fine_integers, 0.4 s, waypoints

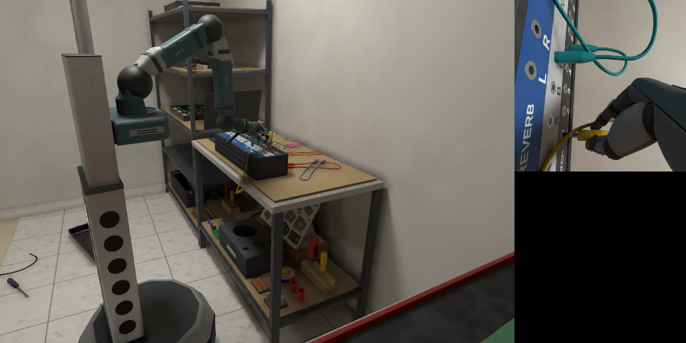R 617 20 936, 66 -41 -63, 70 65 31, 2, tips 12 35 125, 17 58 126, 7 45 63. Base. Camera -190 -1230 1339, 48 80 -35, 86 -51 0
61736,1959,93632,10468,19933,-807,159,1189,3468,12469,1672,5762,12581,687,4491,6267,0,0,0

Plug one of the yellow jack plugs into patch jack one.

61744,1964,93413,10475,19929,-813,15,1689,5768,11669,1972,3662,11681,684,4497,6265,3,0,-1
